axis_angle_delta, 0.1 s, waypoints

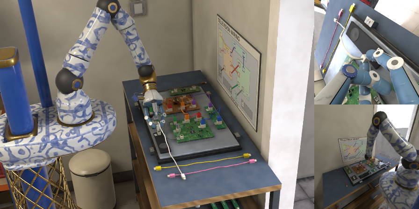R 389 -85 80, -1 -74 -68, 1 68 -74, 18, tips 0 28 102, 11 1 148, -12 2 149. Base. Camera 105 -1632 1053, 16 86 -49, 97 -22 -6

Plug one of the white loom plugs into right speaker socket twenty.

position: 0.2 -0.1 -0.3; rotation: -0.86 0.48 -0.17 0.5; gripper: 0.4; thumb: 0.0 0.0 0.1; index: -1.3 -0.2 -0.6; middle: 1.3 -0.3 -0.6
base: 0.0 0.0 0.0
